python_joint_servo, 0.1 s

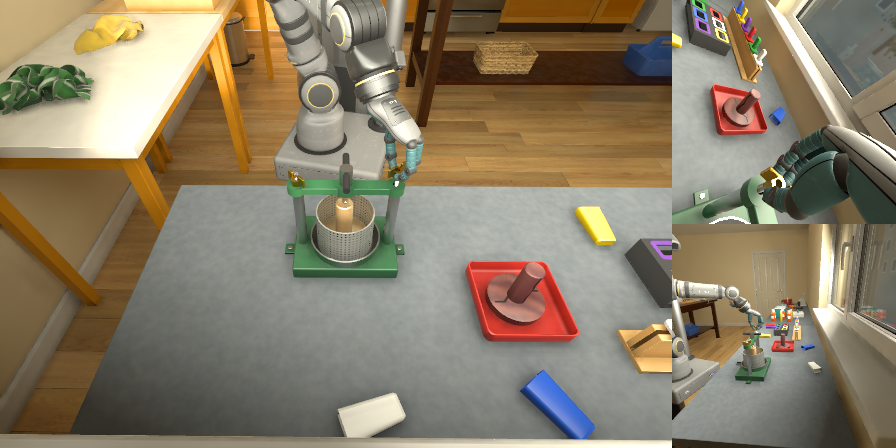R joints 68 20 110 104 -16 46 -5, 409 241 213, 1 0 -100, 66 75 0, 10, tips 13 28 104, 18 51 105, 3 51 105. Torso joints 432. Base. Camera 868 257 576, -65 -17 -74, -25 97 0
arm.servo_j([1.190, 0.348, 1.913, 1.810, -0.274, 0.811, -0.095])
arm.gripper.move(0.010)
arm.move_thumb(0.013, 0.028, 0.104)
arm.move_index(0.018, 0.051, 0.105)
arm.move_middle(0.003, 0.051, 0.105)
torso.move(0.432)
base.move(0.000, 0.000, 0.000)

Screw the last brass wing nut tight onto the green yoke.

arm.servo_j([1.189, 0.355, 1.911, 1.820, -0.271, 0.798, -0.094])
arm.gripper.move(0.000)
arm.move_thumb(0.014, 0.039, 0.100)
arm.move_index(0.018, 0.044, 0.103)
arm.move_middle(0.003, 0.047, 0.103)
